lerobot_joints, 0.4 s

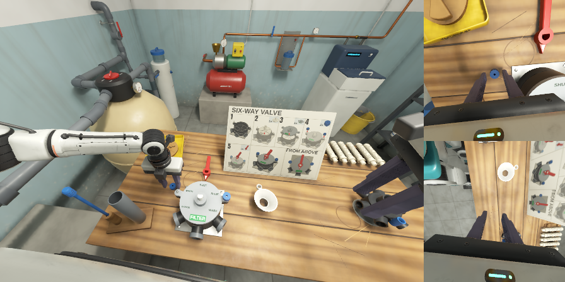R joints 117 75 -98 131 107 -99 -22, 320 -299 278, 0 0 -100, 98 -19 0, 42. L joints 75 51 -100 111 73 -74 68, 398 221 33, 0 0 -100, 8 -100 0, 46. Torso joints 396. Base. Head 9 46. Camera 150 13 586, 69 11 -72, 16 -99 0
{"right_j1.pos": 116.7, "right_j2.pos": 74.8, "right_j3.pos": -97.7, "right_j4.pos": 130.5, "right_j5.pos": 107.0, "right_j6.pos": -99.2, "right_j7.pos": -22.3, "right_grip.pos": 33, "left_j1.pos": 75.2, "left_j2.pos": 50.6, "left_j3.pos": -100.3, "left_j4.pos": 110.8, "left_j5.pos": 73.0, "left_j6.pos": -73.6, "left_j7.pos": 68.4, "left_grip.pos": 36, "t1.pos": 396.3, "forward.pos": 0.0, "left.pos": 0.0, "turn_left.pos": 0.0, "pan.pos": 8.9, "tilt.pos": 46.1}

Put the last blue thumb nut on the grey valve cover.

{"right_j1.pos": 116.7, "right_j2.pos": 74.7, "right_j3.pos": -97.7, "right_j4.pos": 130.5, "right_j5.pos": 107.0, "right_j6.pos": -99.2, "right_j7.pos": -22.3, "right_grip.pos": 33, "left_j1.pos": 73.9, "left_j2.pos": 50.0, "left_j3.pos": -100.7, "left_j4.pos": 109.5, "left_j5.pos": 71.9, "left_j6.pos": -72.3, "left_j7.pos": 68.1, "left_grip.pos": 6, "t1.pos": 396.3, "forward.pos": -0.1, "left.pos": 0.2, "turn_left.pos": 0.0, "pan.pos": 9.0, "tilt.pos": 46.1}
